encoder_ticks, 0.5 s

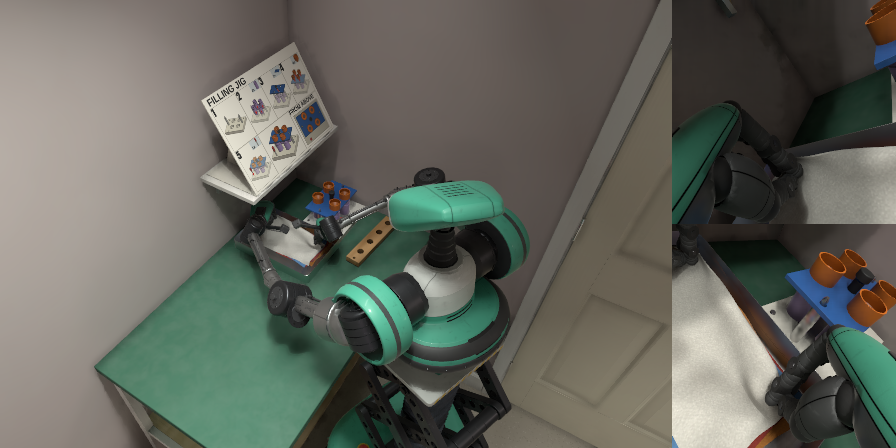R joints 88 18 -100 93 40 -90 125, 552 -14 48, 17 10 -98, 76 -65 6, 0, tips 12 48 119, 22 44 123, 6 63 123, -10 42 58, -21 41 53. L joints 63 11 -39 41 91 -35 -57, 741 47 54, 33 -39 -86, -65 57 -51, 0, tips 14 -40 122, 23 -48 125, 6 -57 122, -10 -42 57, -22 -41 52. Torso joints 239. Base. Camera -397 657 1273, 56 -44 -70, -61 -79 1
3051,2249,910,3105,2505,1021,3471,0,12,48,119,22,44,123,6,63,123,-10,42,58,-21,41,53,2760,2174,1608,2510,3082,1649,1402,0,14,-40,122,23,-48,125,6,-57,122,-10,-42,57,-22,-41,52,239,0,0,2048

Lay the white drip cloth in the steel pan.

3052,2246,913,3104,2506,1017,3472,35,15,21,125,24,71,126,7,72,126,-10,41,64,-21,40,59,2757,2182,1606,2525,3078,1648,1413,36,15,-21,124,23,-76,124,7,-72,125,-10,-41,65,-21,-39,57,239,0,0,2048
